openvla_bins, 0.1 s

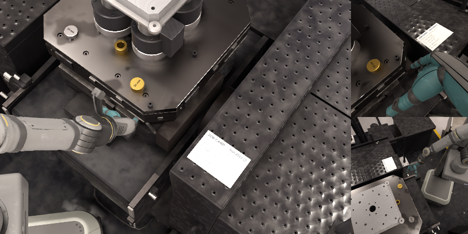R -142 -9 1094, -27 -36 89, 86 32 39, 60, tips 13 -11 103, 13 89 104, 5 36 62. Camera 1893, 4 -43 -90

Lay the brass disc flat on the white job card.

131 123 131 124 143 128 192 128 128 128 128 128 128 128 128 128
